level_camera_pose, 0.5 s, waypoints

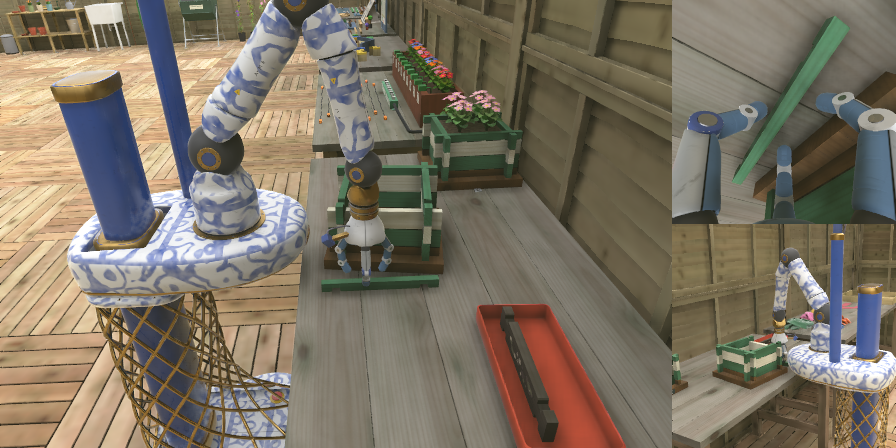R 34 619 864, 0 100 0, 1 0 100, 63, tips 0 -28 147, 39 22 146, -39 23 147. Base. Camera 661, -3 49 87, 100 5 0
R509655466500600500501500600063t500500500i500500500m500500500 B500500500

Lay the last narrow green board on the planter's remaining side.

R509661465500600500501500600063m499501500
